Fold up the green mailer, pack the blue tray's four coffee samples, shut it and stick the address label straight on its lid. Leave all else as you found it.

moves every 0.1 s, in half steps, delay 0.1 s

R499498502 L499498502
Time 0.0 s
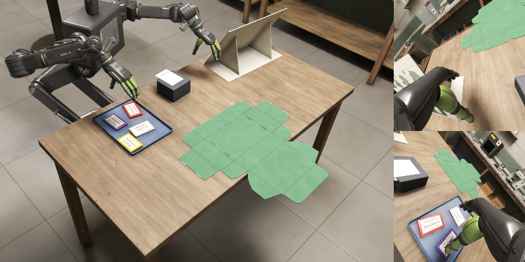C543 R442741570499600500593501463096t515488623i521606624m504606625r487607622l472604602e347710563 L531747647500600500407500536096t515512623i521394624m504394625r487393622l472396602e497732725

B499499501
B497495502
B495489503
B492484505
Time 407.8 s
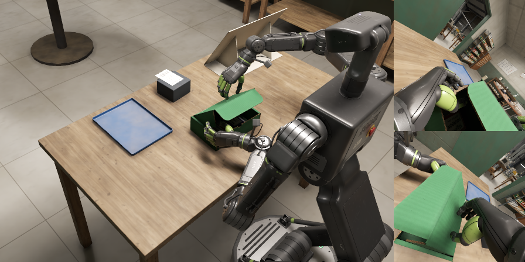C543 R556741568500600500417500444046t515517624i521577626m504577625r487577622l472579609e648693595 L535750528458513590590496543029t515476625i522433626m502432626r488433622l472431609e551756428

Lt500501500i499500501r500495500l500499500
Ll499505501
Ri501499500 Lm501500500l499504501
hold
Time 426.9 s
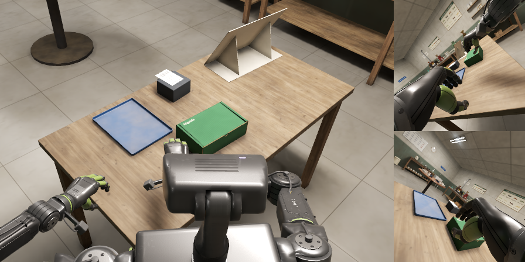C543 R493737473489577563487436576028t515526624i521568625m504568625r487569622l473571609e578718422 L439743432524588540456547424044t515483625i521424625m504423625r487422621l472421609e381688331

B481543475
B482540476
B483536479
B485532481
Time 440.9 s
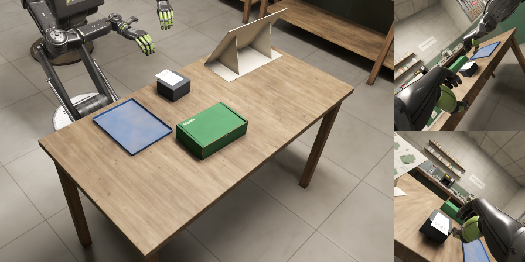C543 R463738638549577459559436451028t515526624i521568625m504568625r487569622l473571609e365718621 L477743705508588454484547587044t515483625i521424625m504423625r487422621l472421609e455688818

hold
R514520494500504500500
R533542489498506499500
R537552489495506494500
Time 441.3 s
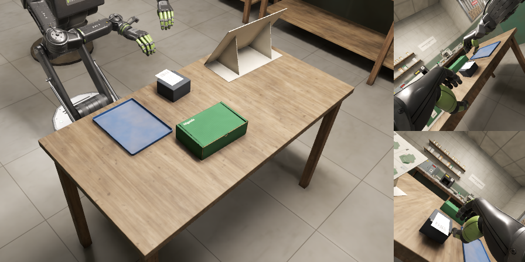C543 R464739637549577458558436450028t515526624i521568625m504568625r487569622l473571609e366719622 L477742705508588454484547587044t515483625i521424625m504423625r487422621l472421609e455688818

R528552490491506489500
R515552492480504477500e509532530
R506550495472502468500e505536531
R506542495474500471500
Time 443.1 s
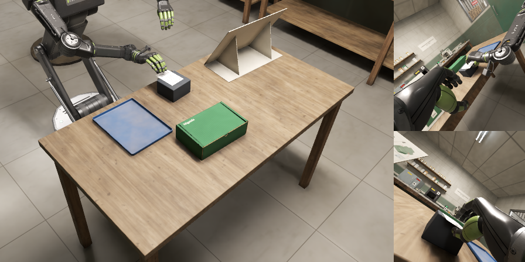C543 R478758628563550441537413466023t515528624i521566625m504566625r487566622l472568609e373730636 L477743705508588454484547587044t515483625i521424625m504423625r487422621l472421609e455688818

Ri500495500m500495500r500495500l500495500
Rt500503500i500495500m500495500r500495500l500495500
Rt500504500i500495500m500495500r500495500l500495500
Rt500504500i500495500m500495500r500495500l500495500
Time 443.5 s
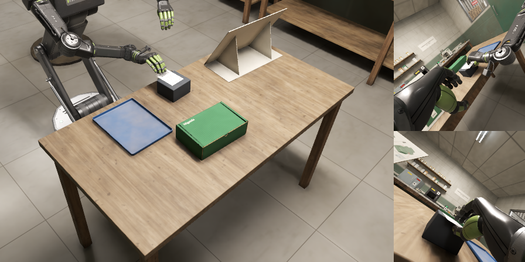C543 R478758629563550441537414466011t515532624i521559626m504559625r487559622l472561609e373730636 L477743705508588454484547587044t515483625i521424625m504423625r487422621l472421609e455688818

Rt500504500i500494500m500495500r500495500l500495500
R497496501t500504500i500495500m500495500r500495500l500495500
R501484498t500504500
R504472495t500501499m500499499r500494500l500494500
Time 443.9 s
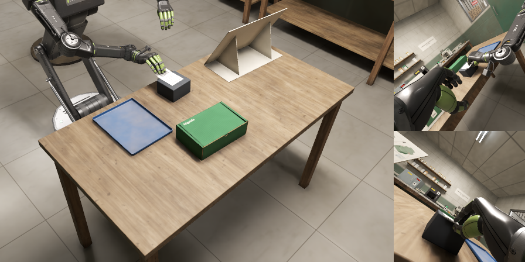C543 R478758629563550441537413466001t515537624i521553626m504553626r487553622l472555609e373730636 L477743705508588454484547587044t515483625i521424625m504423625r487422621l472421609e455688818

R506466489t501505498i500496498m500499498
R507464490t501509496i499494497m500498498e507478490
R511454487t501511496r501497499e510474488
R514448483i499494498m500497499e512472489
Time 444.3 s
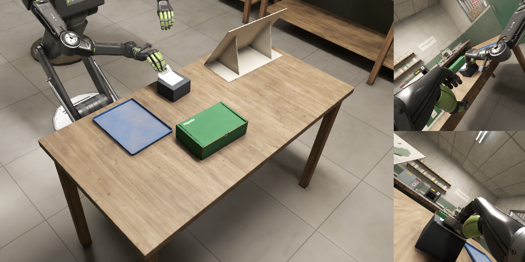C543 R480752627563550441537414466000t515538624i521551625m504551625r487548622l472549609e373727634 L477743705508588454484547587044t515483625i521424625m504423625r487422621l472421609e455688818

R516442482t501508498e510472488
R515436486e510470488
R513428485e509466486
R511426487t501509497i500494497m501497499e509464486
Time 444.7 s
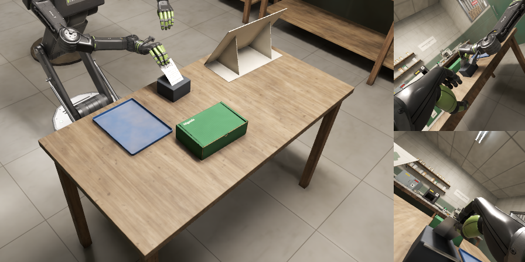C543 R484740624563550441537414466000t515539624i520551625m504551625r488546621l472549609e375721631 L477743705508588454484547587044t515483625i521424625m504423625r487422621l472421609e455688818

R504452493i500493497
R499482497
hold
hold
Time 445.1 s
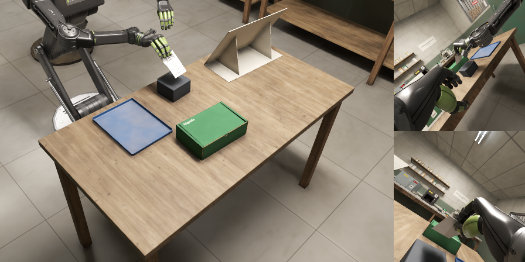C543 R486730622564550441537414466000t515539624i521550625m504551625r488546621l472549609e376716629 L477743705508588454484547587044t515483625i521424625m504423625r487422621l472421609e455688818

R465486512504506501500
R433472525508510507500
R420466529510510509500e473494473
R420466529508510509500e478490476
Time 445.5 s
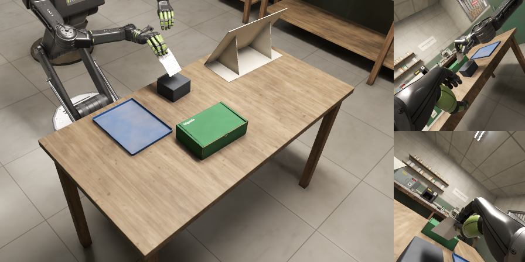C543 R479728624560553441538415462000t515539624i521550625m504551625r488546621l472549609e373716626 L477743705508588454484547587044t515483625i521424625m504423625r487422621l472421609e455688818

R422468528508512507500e482494484
R427470525508510507500e487496489
R453480517506506506500i499494498m500496498
R482492505
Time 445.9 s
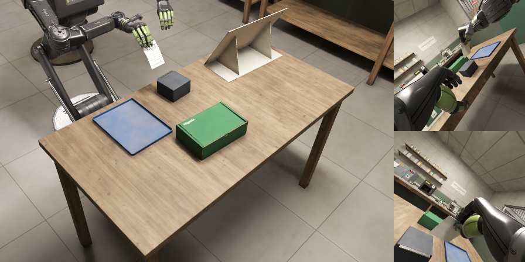C543 R462722631553560440540420455000t515539624i521550625m504551625r488546621l472549609e368715622 L477742705508588454484547587044t515483625i521424625m504423625r487422621l472421609e455688818

hold
hold
hold
B500497502
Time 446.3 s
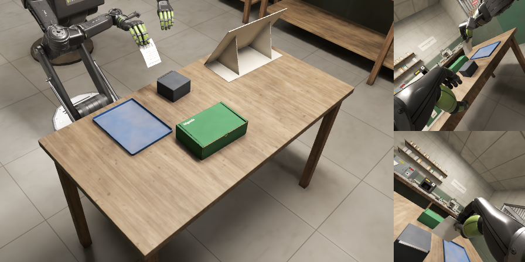C543 R460721631551562441540421453000t515539624i521550625m504551625r488546621l472549609e368715621 L477743705508588454484547587044t515483625i521424625m504423625r487422621l472421609e455688818

B500492504
B499487507
B499481511
B499475514
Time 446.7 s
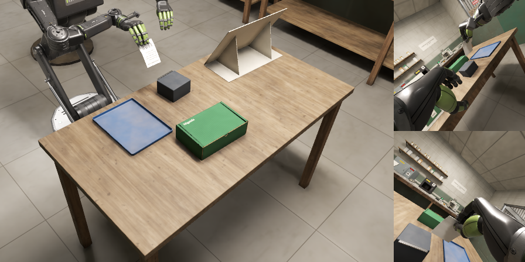C543 R460721631552562441541421454000t515539624i521550625m504551625r488546621l472549609e366715619 L476743705508588454483547587044t515483625i521424625m504423625r487422621l472421609e452688818

B499470517
B499465520
B499461522
B499456525
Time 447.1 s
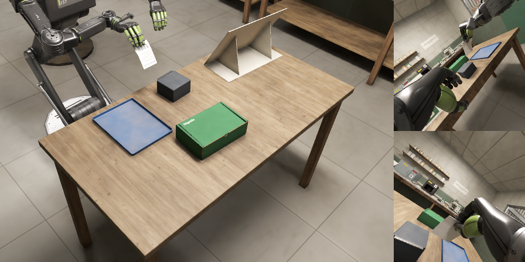C543 R455721627555562444543421456000t515539624i521550625m504551625r488546621l472549609e363715611 L467742702511588455479547586044t515483625i521424625m504423625r487422621l472421609e438688814

B499451527
B499447530
R494498498 B499443532
B499439534
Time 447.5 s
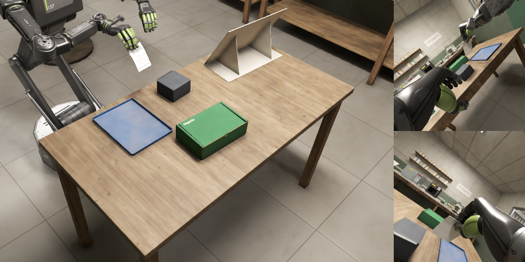C543 R448721621559562448546421459000t515539624i521550625m504551625r488546621l472549609e357715598 L454743696515588456472547584044t515483625i521424625m504423625r487422621l472421609e416688805

B498436536
B499435537
B499432539
B499429539
